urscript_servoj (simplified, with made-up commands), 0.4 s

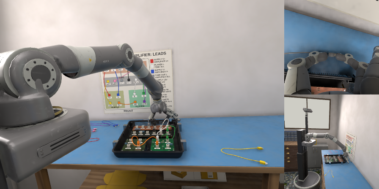R joints -2 78 -2 49 -6 42 44, 864 19 7, 29 3 -96, 52 -84 13, 22, tips 0 -24 157, 30 125 157, 0 22 160, -30 125 157. Torso joints 886. Base. Camera -128 -424 437, 85 50 -19, 49 -87 -8
servoj([-0.0263, 1.3539, -0.0295, 0.8609, -0.0997, 0.7390, 0.7675])
rq_move(218)
set_thumb([0.000, -0.024, 0.157])
set_index([0.030, 0.125, 0.157])
set_middle([0.000, 0.022, 0.160])
set_ring([-0.030, 0.125, 0.157])
set_torso([0.886])
set_base([0.000, 0.000, 0.0000])

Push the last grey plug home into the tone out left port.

servoj([-0.0277, 1.3573, -0.0319, 0.8586, -0.1003, 0.7370, 0.7706])
rq_move(244)
set_thumb([0.000, -0.022, 0.157])
set_index([0.030, 0.122, 0.159])
set_middle([0.000, 0.016, 0.158])
set_ring([-0.030, 0.122, 0.159])
set_base([0.000, 0.000, 0.0001])
